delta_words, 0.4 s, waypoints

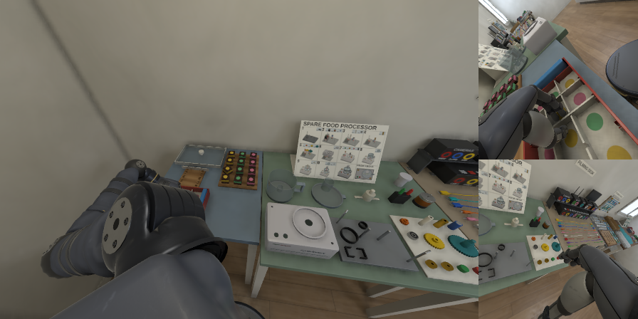R 489 307 78, 0 100 0, 81 0 59, 96, tips 15 -12 123, 21 106 124, 4 106 125, -13 107 122, -28 104 102. L -292 627 417, 5 100 4, -98 5 18, 14, tips 15 -33 124, 24 -61 125, 6 -62 125, -10 -40 66, -22 -39 58. Base. Head 54 41. Camera 659, 0 66 75, 100 0 0

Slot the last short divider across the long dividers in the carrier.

R right 0t500500500 L right 1 up 22 away 2 ccw 4 open 1t500500500i500500500m500500500r500500499l501500501 B500500500 E500500
